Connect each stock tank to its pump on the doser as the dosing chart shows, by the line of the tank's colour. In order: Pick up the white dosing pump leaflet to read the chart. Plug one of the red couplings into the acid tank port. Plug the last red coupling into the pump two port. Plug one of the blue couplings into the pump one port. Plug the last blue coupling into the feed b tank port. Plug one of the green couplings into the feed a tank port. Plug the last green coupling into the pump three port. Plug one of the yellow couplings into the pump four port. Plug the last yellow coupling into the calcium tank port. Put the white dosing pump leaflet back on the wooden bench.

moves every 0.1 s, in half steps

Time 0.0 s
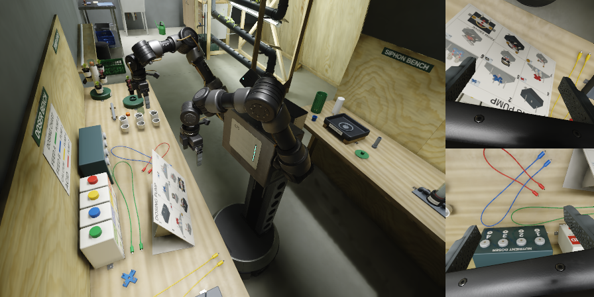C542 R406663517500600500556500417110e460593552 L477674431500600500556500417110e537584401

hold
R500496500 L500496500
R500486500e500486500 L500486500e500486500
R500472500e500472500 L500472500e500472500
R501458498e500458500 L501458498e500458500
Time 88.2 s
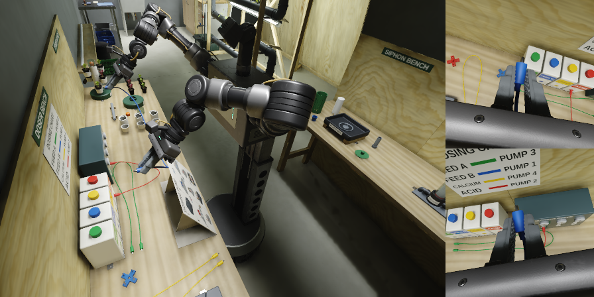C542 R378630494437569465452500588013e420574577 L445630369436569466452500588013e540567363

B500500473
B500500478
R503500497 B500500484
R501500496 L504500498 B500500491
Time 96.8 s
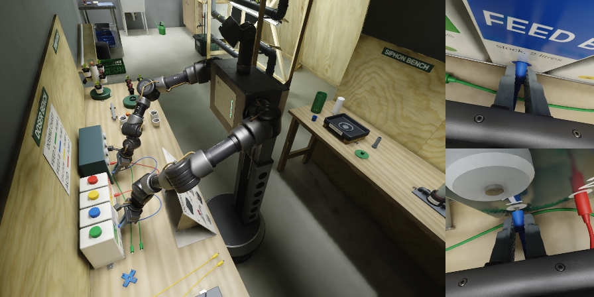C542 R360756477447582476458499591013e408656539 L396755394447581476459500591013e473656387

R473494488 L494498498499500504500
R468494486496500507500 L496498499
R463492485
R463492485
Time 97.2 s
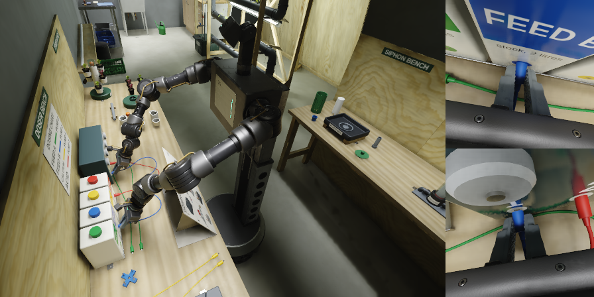C542 R359756476448582476458499591013e408656538 L396755394446581476459500591013e474656387

R464492483 L497498497
R473492488
R478494489
R484496494495502506500 L496498499
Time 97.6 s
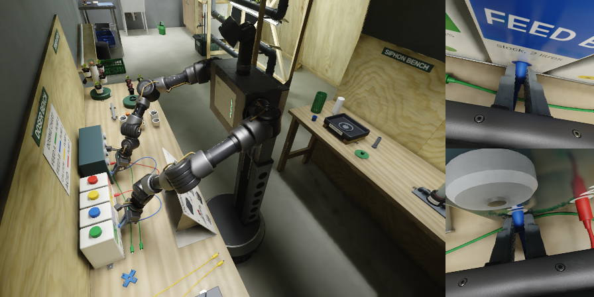C542 R359756476447582476458499591013e408656538 L396755394446581476459499591013e474656387

R490496497496502505500
R494498498
R497498497499500502500
hold
hold
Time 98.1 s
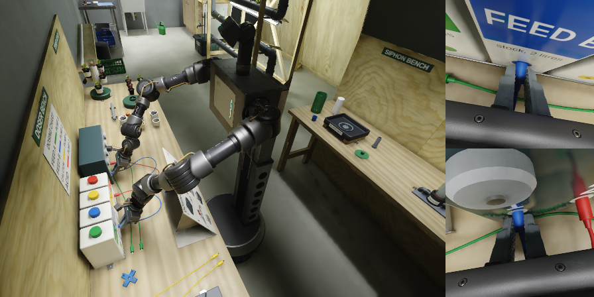C542 R359756476447581476458499591013e408656539 L396755394446581476459499591013e474656387

R500498497 L500498497
R502498501 L503498500
R503498500
hold
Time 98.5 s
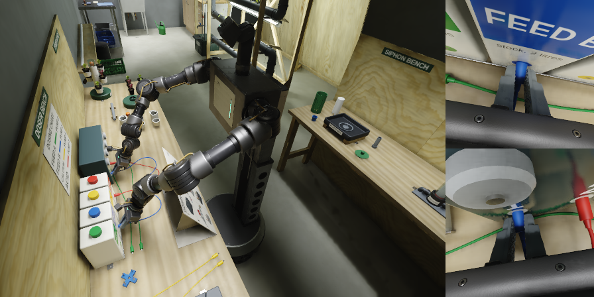C542 R359756476446581476458500591013e408656539 L396755394446581476459499591013e474656386

hold
hold
R503498500500500500516 L503498500500500500516
hold
hold
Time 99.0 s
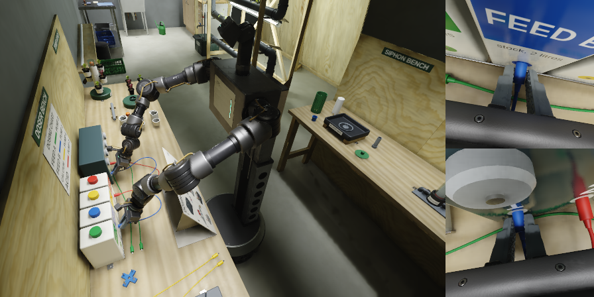C542 R359756476446581476458500591013e408656539 L396755394446581476459499591025e474656386

hold
hold
R499500502 L500500500
hold
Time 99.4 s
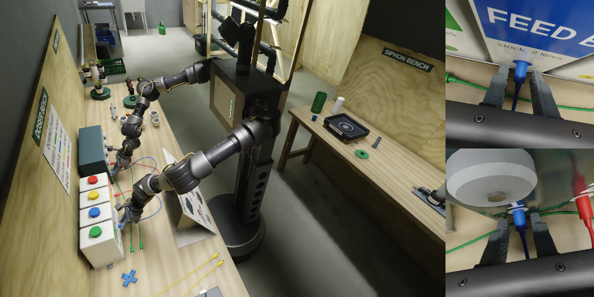C542 R359755476446581476458500591029e408656539 L396755394446581476459499591029e474656386

R503494503 L502492501
R507486504 L506484502
R513470506 L510468503
R518456507 L512452505
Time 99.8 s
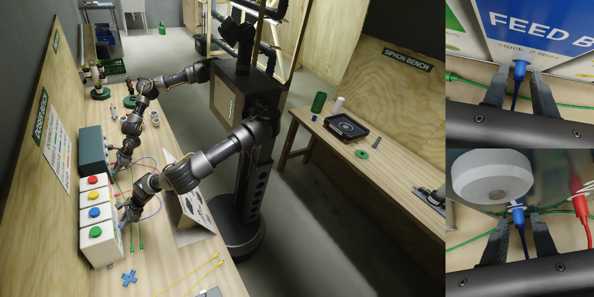C542 R360753477447581476458500591029e407654541 L397753394446581476459499591029e474654384

R522434508 L513430506498498499500e499442476
R525418511 L516410509e500428472
R524398509 L518392507e503416469
R521386510e484418528 L518382507
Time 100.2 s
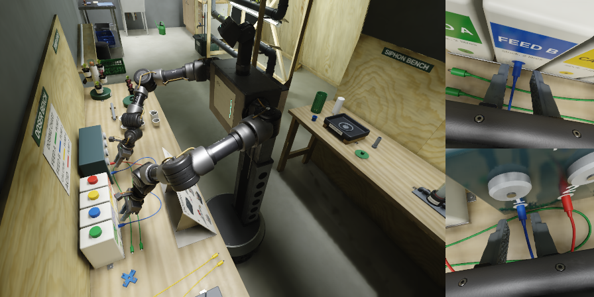C542 R365739479446581476458500591029e404644547 L400737396446581475459500591029e475641379

R518374507 L517374504
R517372511 L520374501501500498500
R523374519500502497500 L532380496
R530380530501502496500 L547390490501500496500
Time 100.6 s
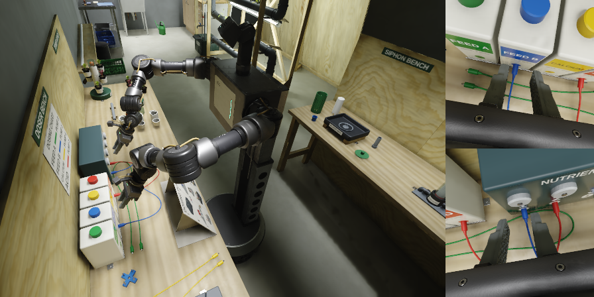C542 R369714481446581475458500591029e402628553 L404713396446581476459500591029e478625373

R539388543504500493500e505412538 L569402483502500494500
R549398557505500491500e510414547 L584410474504500493500
R557408566506500490500e515420554 L599422469503500490500
R561416570506500490500e518430559 L606428467503498490500
